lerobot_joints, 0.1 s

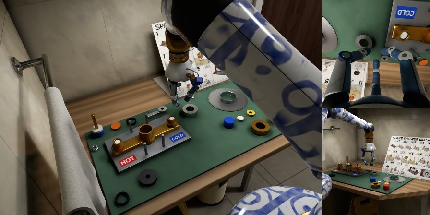R joints -25 53 -47 82 41 63 -94, 603 -30 91, 0 0 -100, 43 90 0, 29, tips 0 -23 146, 20 11 147, -20 11 147. Torso joints 526. Camera 76 300 566, 69 -34 -64, -48 -87 -6
{"j1.pos": -25.0, "j2.pos": 53.4, "j3.pos": -46.9, "j4.pos": 81.7, "j5.pos": 41.1, "j6.pos": 62.8, "j7.pos": -93.6, "grip.pos": 21, "thumb_x.pos": 0.0, "thumb_y.pos": -23.0, "thumb_z.pos": 146.5, "index_x.pos": 19.6, "index_y.pos": 11.1, "index_z.pos": 146.5, "middle_x.pos": -19.7, "middle_y.pos": 11.1, "middle_z.pos": 146.7, "t1.pos": 525.5}

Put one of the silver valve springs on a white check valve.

{"j1.pos": -16.3, "j2.pos": 58.8, "j3.pos": -44.8, "j4.pos": 70.4, "j5.pos": 41.1, "j6.pos": 66.4, "j7.pos": -94.8, "grip.pos": 21, "thumb_x.pos": 0.0, "thumb_y.pos": -23.4, "thumb_z.pos": 146.4, "index_x.pos": 19.2, "index_y.pos": 10.8, "index_z.pos": 146.5, "middle_x.pos": -19.3, "middle_y.pos": 10.8, "middle_z.pos": 146.6, "t1.pos": 525.6}
